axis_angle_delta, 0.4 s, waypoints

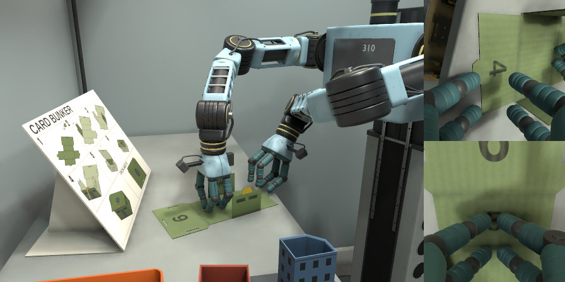R 523 -11 816, 1 0 -100, 9 -100 0, 4, tips 19 -10 131, 19 10 131, -19 10 131, -19 -10 131. L 371 -44 830, 55 5 -83, 83 7 56, 26, tips 19 21 131, 19 -21 131, -19 -21 131, -19 21 131. Base. Camera 804 670 1204, -36 -88 -29, -92 39 -2

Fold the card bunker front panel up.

right position: -0.1 -0.2 -0.7; rotation: -0.33 0.35 -0.88 0.4; gripper: 0.4; thumb: 0.0 0.1 0.0; index: 0.0 0.0 0.0; middle: 0.0 0.0 0.1; ring: 0.0 0.0 0.0
left position: 0.6 0.0 -0.8; rotation: -0.78 -0.63 -0.02 0.6; gripper: 2.6; thumb: 0.0 0.0 0.0; index: 0.0 0.0 0.1; middle: 0.0 0.0 0.0; ring: 0.0 0.0 0.0
base: 0.0 0.0 0.0
